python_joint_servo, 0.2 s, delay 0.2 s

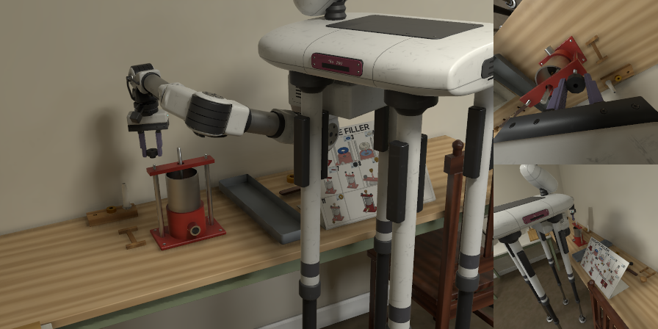R joints -93 110 83 105 69 92 -154, 615 283 289, 0 0 -100, 64 77 -1, 33. Torso joints 663. Base. Camera -789 1124 894, 70 -60 -38, -66 -75 -5
arm.servo_j([-1.619, 1.918, 1.444, 1.835, 1.199, 1.600, -2.689])
arm.gripper.move(0.033)
torso.move(0.663)
base.move(0.000, 0.000, 0.000)

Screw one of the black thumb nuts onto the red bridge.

arm.servo_j([-1.625, 1.900, 1.460, 1.855, 1.222, 1.585, -2.727])
arm.gripper.move(0.022)
